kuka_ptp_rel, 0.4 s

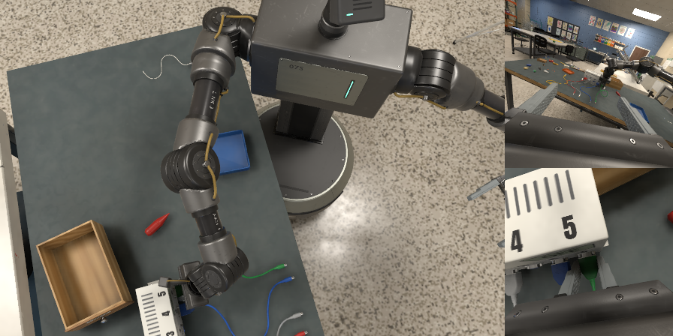R joints 101 0 -134 53 -72 11 26, 700 -240 51, 21 -39 -90, -89 -46 0, 30. L joints -12 57 64 124 -65 34 -93, 394 435 315, 67 -74 -7, -74 -67 9, 110. Torso joints 706. Base. Camera 686 -50 1320, -28 -6 -96, -22 98 0

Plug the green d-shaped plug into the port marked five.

R: PTP_REL {A1 -0.18, A2 0.25, A3 -0.30, A4 -0.73, A5 0.18, A6 0.53, A7 -0.93}
R: GRIP(44.9)
L: PTP_REL {A1 0.27, A2 0.13, A3 -0.41, A4 0.34, A5 0.29, A6 -0.38, A7 0.41}
SET_base({forward -0.4, left 0.0, turn_left 0.09})
